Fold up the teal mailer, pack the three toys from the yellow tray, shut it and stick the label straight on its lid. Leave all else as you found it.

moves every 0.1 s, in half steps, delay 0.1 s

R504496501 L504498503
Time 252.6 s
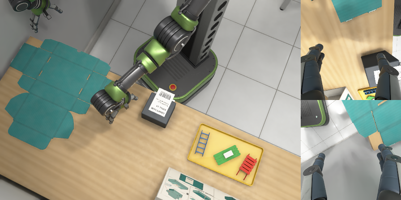C571 R388844469500600500425500434126t500425646i512574647m488574647e447759497 L478844360500600500575500566126t500575645i512426647m488426647e527758402

R485484474490488513500 L478480481494508517500
R455462431478472531500 L440456450484522542500
R448450404470456542500 L426436436480536560500
R468446403472448543500 L439434446480544562500
R501454417477446535500 L466440465481548554500
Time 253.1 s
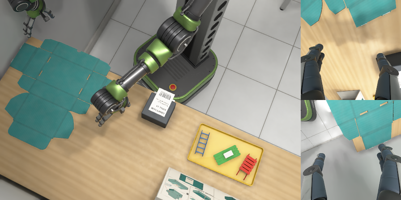C571 R380837455482597484442477422126t500425646i512574647m488574647e453763496 L467836351472596493582528551126t500575645i512426647m488426647e532763404

R525460431484446530500 L490448487482548546500
R544468445488448527500 L508452503483550538500
R558474457491448523500 L522458517483550534500
R569478469493448521500 L537462529482552530500
R577480480497448520500 L547466541480552526500
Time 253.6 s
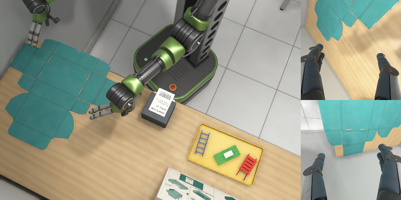C571 R389830442474590466483461409126t500425646i512574647m488574647e468774500 L467826351443582499581557514126t500575645i512426647m488426647e545773412

R586480491500448518500 L558468548481552522500
R593482500504450519500 L565470557480552517500
R595482511506450517500 L574472564480550515500
R598482521506452517500 L581472571480550512500
R601480531508452515500 L589472578479550509500
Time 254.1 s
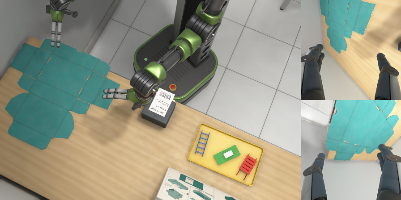C571 R408826442476588459524464410126t500425646i512574647m488574647e486782511 L481819363434575511571566475126t500575645i512426647m488426647e561782427

R604480540510452513500 L592472583479552507500
R602478550512452514500 L597472589477552505500
R601476558514454514500 L601470592478552501500
R600472568516456514500 L605468594478550499500
R599468574517456512500 L606466597478550497500
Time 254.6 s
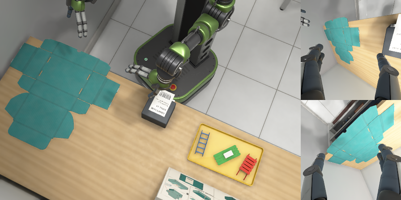C571 R431821453481590460557476421126t500425646i512574647m488574647e503785528 L503813383439576523552561440126t500575645i512426647m488426647e577785447

R576472563515466510500 L585472578482538498500
R545484538509480505500 L550484547490524497500
R516494514504492503500
hold
hold
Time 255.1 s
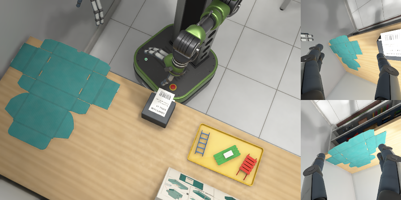C571 R441818461483591463570484430126t500425646i512574647m488574647e510785538 L514809393444579527541554427126t500575645i512426647m488426647e584785457

hold
Lt500502499i500498499m500498499
Lt500510495i500490495m500490495
Lt500520488i500480489m500480489
Lt500524483i500475484m500475484
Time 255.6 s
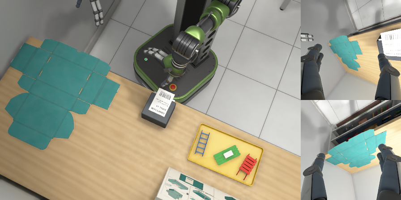C571 R441818461483591463570484430126t500425646i512574647m488574647e510785538 L514809393445578528541555427126t500584641i512418643m488418643e584785457

Lt500519486i500480486m500480486
Lt500511491
hold
hold
hold
Rt500498499i500502499m500502499
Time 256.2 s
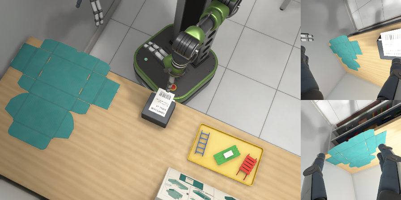C571 R440818461483591463570484430126t500425646i512574647m488574647e510785538 L513810393445579528541555427126t500603627i512398629m488398629e584785456

Rt500490495i500510495m500510495
Rt500480488i500520488m500520488
Rt500476483i500525484m500525484
Rt500481486i500521486m500521486
Rt500489491i500512491m500512491
hold
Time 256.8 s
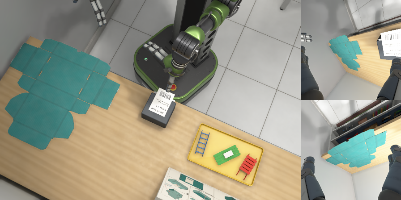C571 R440818461483591463570484430126t500400629i512600631m488600631e510785538 L513810392445579528541555427126t500603627i512398629m488398629e584785456

hold
hold
B501497504
B505488513
B510475526
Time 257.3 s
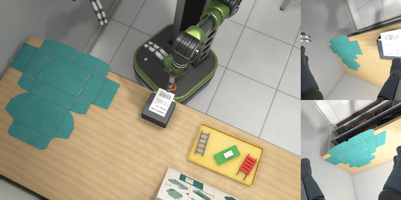C571 R440818460484591463571485431126t500397627i512602629m488602629e508785538 L514810392444578527542555428126t500603627i512398629m488398629e583785458

B516463538
B520453548
B523446555
R494502501 B525442560
B527442561
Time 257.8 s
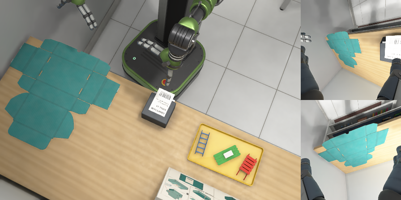C571 R423818451491591460582484445126t500397627i512602629m488602629e477785540 L508809398440579516555555436126t500603627i512398629m488398629e566785474

B526444560
B523449555
B519455548
B515464538
B510475526
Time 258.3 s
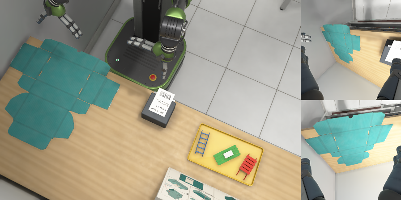C571 R408818437499591459591484461126t500397627i512602629m488602629e445785535 L502810401438579505566555448126t500603627i512398629m488398629e544785487

B505488513
hold
hold
hold
hold
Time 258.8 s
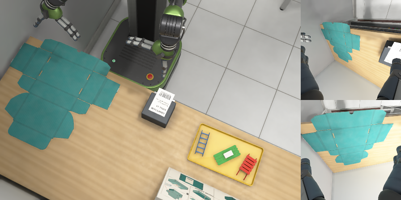C571 R409818435499591459592484463126t500397627i512602629m488602629e441785534 L503810402438578503567555450126t500603627i512398629m488398629e542785489

hold
hold
R497506504 L497504504
R502518502e500518502 L502518502e500518502
R504536503e500536502 L504536503e500536502
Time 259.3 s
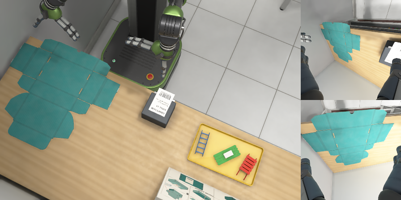C571 R407819436500591459592484463126t500397627i512602629m488602629e441785534 L501810402438579503567555449126t500603627i512398629m488398629e542785489

R504552503e500550502 L504554503e500550502
R502558502e500552502 L502558502e500552502
R500556502e500552502 L500558502e500552502
R500554502e500552500 L500552502e500552500
R500550502e500552500 L500550502e500552500
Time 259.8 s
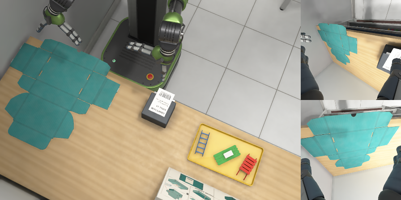C571 R408831436499591459592484463126t500397627i512602629m488602629e441796534 L502823402438578503567555449126t500603627i512398629m488398629e542796489

R502550502e500552500 L502548502e500552500
R502542502e500552498 L502542502e500552498
R502528502e498542498 L502528502e499544496
hold
hold
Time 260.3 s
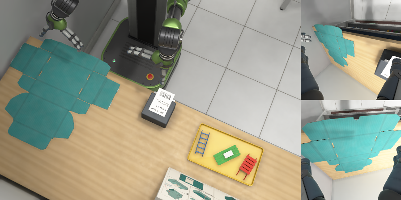C571 R408839436499591459592484463126t500397627i512602629m488602629e441806534 L502831402438578503567555449126t500603627i512398629m488398629e542806488

hold
hold
R501504496502500500500t500501501i500499501m500499501 L498500498t500499500i500501500m500501500
R500524466510502501500t500510507i500489507m500489507 L485496476507502507500t500490507i500510506m500510506
R499546431520502503500t500502502i500498502m500498502 L468492449514504514500t500487509i500513508m500513508
R498564405528502504500t500510507i500492505m500492505 L457490428520506519500t500487509i500513508m500513508
